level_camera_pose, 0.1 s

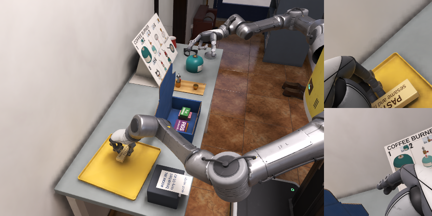R 191 616 1145, -38 50 -78, -90 0 44, 104, tips 9 -10 133, 26 112 135, 6 113 135, -11 43 71. L -157 833 699, -1 100 0, 91 1 -42, 25, tips 15 -29 134, 26 -70 136, 7 -70 136, -11 -46 60. Base. Camera 875, 0 65 76, 100 0 0
R548654536462550422410500544104t500500500i500500500m500500500r500500500 L461708425499600500591501458025t500500500i500500500m500500500r500500500 B500500500

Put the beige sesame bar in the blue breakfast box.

Rr500500501 L466701424500600500591500458011t501486497i499507498m500507497
